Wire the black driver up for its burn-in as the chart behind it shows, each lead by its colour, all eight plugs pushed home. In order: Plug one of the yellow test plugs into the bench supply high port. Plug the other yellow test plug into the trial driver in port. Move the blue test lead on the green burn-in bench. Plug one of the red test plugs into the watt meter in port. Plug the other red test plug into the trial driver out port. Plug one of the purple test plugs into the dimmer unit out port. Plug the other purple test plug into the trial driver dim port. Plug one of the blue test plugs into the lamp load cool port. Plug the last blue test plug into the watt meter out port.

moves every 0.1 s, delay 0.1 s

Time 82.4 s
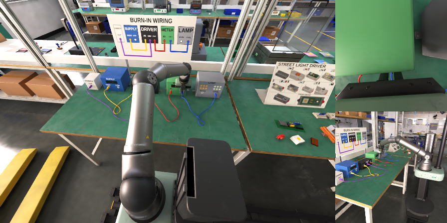C547 R530657444502598522599500490026e479575360 E416548

hold
R500495498
R500487496
R499476491
R498465483
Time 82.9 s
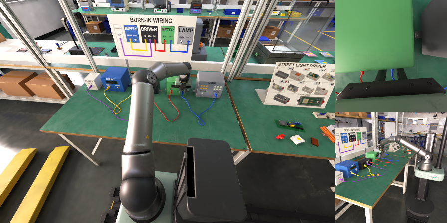C547 R530653443502598522600500490025e478571357 E416548

R498458472500500500534
R496457464
R496463462
R496474467
R498486477e492484484
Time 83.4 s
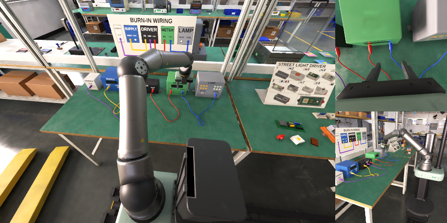C547 R528632426502597522600500490059e472551342 E416548

R499495490
hold
hold
hold
hold
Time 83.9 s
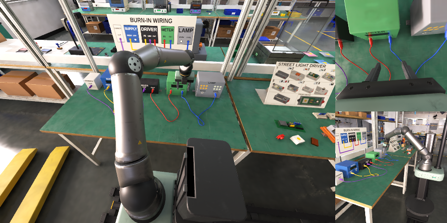C547 R528629422502598522600500490059e471550341 E416548

hold
hold
hold
hold
hold
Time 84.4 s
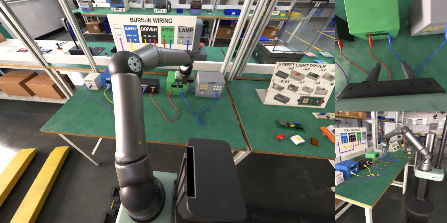C547 R528629422502598522600500490059e471550341 E416548

hold
hold
hold
hold
hold
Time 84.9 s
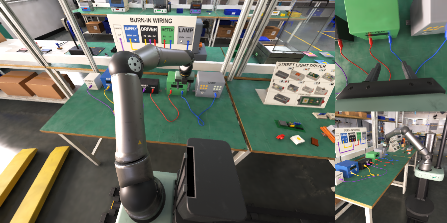C547 R528629422502598522600500490059e471550341 E416548

done
